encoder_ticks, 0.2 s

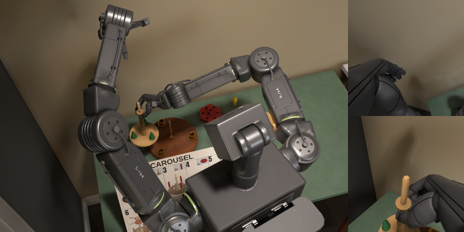R joints 101 21 -105 103 53 -47 115, 544 90 274, 0 57 -82, 100 -1 0, 12, tips 13 28 104, 20 52 105, 6 53 105, -8 35 48, -18 34 44. L joints 145 16 -120 62 117 -77 38, 581 102 587, 0 0 -100, -100 0 0, 81, tips 13 10 103, 18 -89 104, 3 -90 105, -11 -90 102, -24 -88 86. Torso joints 724. Base. Camera -310 340 1439, 54 -24 -80, -48 -87 -6
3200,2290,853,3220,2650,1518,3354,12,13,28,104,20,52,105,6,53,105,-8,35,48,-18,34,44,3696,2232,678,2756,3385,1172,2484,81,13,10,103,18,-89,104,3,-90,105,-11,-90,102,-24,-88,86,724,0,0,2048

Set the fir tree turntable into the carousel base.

3260,2406,857,3335,2646,1387,3469,0,14,40,101,19,47,104,5,48,103,-8,34,48,-18,34,44,3696,2231,678,2754,3385,1171,2482,81,13,10,103,18,-89,104,3,-90,105,-11,-90,102,-24,-88,86,723,0,0,2048
